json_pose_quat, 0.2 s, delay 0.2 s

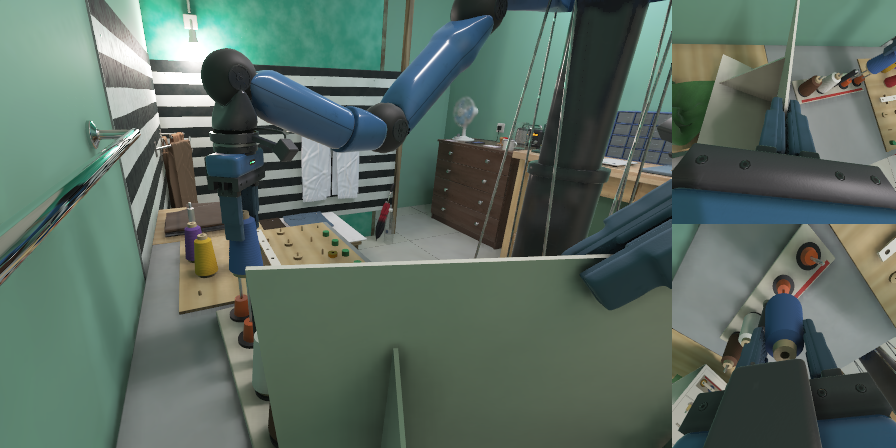R 654 -323 240, 0 -1 -100, -87 -50 1, 44. L 711 133 353, 41 -60 -69, -70 -69 18, 7. Base. Camera 937 132 443, -70 -62 -36, -67 74 2
{"right": {"position": [0.654, -0.323, 0.240], "rotation": [0.003, 0.866, -0.500, 0.001], "gripper": 0.044}, "left": {"position": [0.711, 0.133, 0.353], "rotation": [0.228, 0.860, -0.322, 0.324], "gripper": 0.007}, "base": [0.000, 0.000, 0.000]}

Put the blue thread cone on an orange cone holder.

{"right": {"position": [0.653, -0.324, 0.216], "gripper": 0.034}, "left": {"position": [0.710, 0.133, 0.354], "gripper": 0.000}}
